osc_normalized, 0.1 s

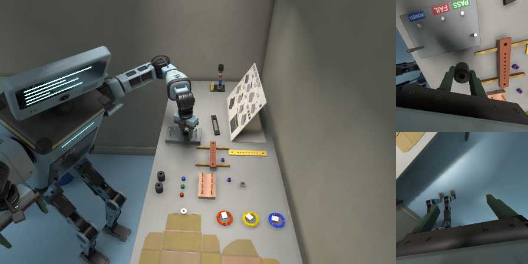R 341 -364 278, 0 0 -100, 0 -100 0, 110. L 461 364 101, 1 1 -100, 100 -5 1, 33. Base. Camera 968 -504 983, -35 68 -65, 89 45 0

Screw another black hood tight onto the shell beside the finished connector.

[0.000, 0.000, 0.000, 0.000, 0.000, 0.000, -1.00, -0.089, 0.098, 0.003, -0.010, 0.009, 0.096, 0.46, 0.000, 0.000, 0.000]
